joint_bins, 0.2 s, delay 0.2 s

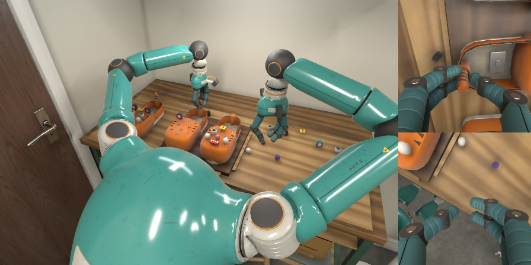R joints 130 63 -64 116 120 -102 130, 379 -101 190, 0 0 -100, 74 -68 0, 16, tips 0 -17 145, 12 16 146, -12 16 147. L joints 115 76 -71 97 -76 99 -126, 520 257 112, 0 0 -100, -100 -9 0, 11, tips 0 15 145, 12 -13 146, -12 -13 146. Torso joints 394. Base. Camera -213 -284 678, 62 47 -62, 58 -81 -3

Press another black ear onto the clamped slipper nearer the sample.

128 128 128 128 128 128 128 33 128 128 128 128 128 128 128 128 128 137 123 130 114 131 139 142 57 128 132 128 128 124 128 128 124 128 128 128 128 128
